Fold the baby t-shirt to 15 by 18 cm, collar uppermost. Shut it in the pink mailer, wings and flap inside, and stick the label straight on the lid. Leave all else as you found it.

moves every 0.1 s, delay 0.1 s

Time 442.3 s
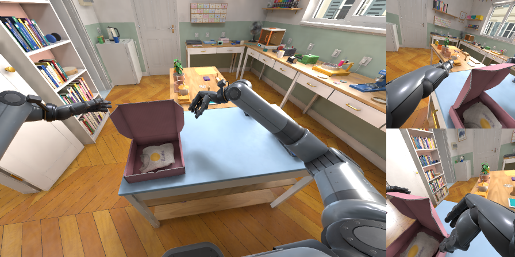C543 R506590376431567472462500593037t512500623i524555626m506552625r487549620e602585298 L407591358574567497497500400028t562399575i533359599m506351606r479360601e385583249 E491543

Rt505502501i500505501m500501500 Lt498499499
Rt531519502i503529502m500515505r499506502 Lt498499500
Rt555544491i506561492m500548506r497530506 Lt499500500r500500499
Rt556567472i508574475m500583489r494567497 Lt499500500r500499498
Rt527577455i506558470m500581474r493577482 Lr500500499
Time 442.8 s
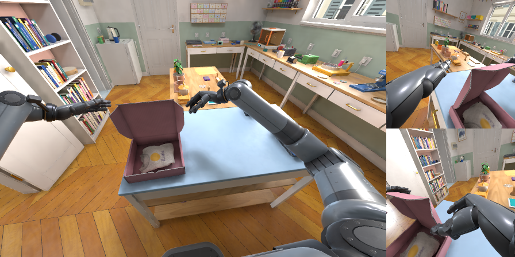C543 R506590376431567472462500593048t555526622i528598626m506582632r486567626e601585298 L407591358574567497497500400028t558397574i533357596m506348602r478356597e385583249 E491543

Rt491565458m500553472r494559475 Lr500500501
Rt480539475m500521483r497529481 Lr500501501
Rt484516491i501504495m500507492
Rr499507494
R500498498499501501500t497502499m500502498r499506494 L501498498499499499500
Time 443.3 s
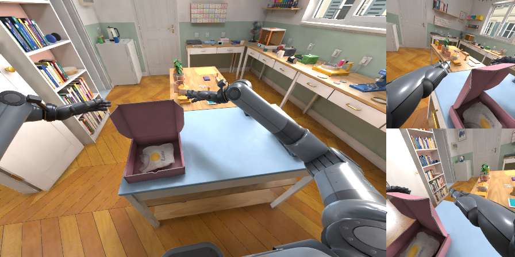C543 R506590376431567472462500593028t560602575i533642598m506652603r479639602e601585298 L407591358574567497497500400028t558397574i533357596m506348602r478356597e385583249 E491543

R499495495497504501500t499501499 L502495495497496498500
R498492493495506502500 L504492493496494497500
R497490492493506503500 L505489491495493496500
R496490492492507503500 L505489491494493495500
R496490493492508503500 L506489492494492494500e494492486
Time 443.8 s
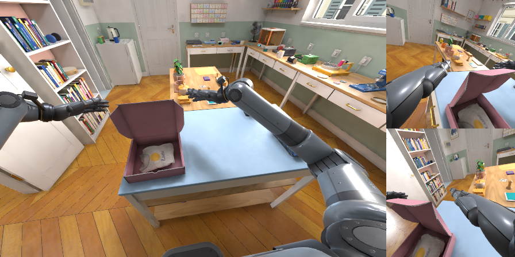C543 R504586373426562473470507595028t559603574i533643596m506653601r478645597e603585298 L409587355578563500506493400028t558397574i533357596m506348602r478356597e383582245 E491543

R495489492492509503500t499500500 L507488492493491493500
R495488492491510503500e504495499 L507487491493491493500
R495488492490510504500 L507487491492490493500
R495488492490510504500 L507488492491489493500
R495488493489511504500 L507488493491489493500
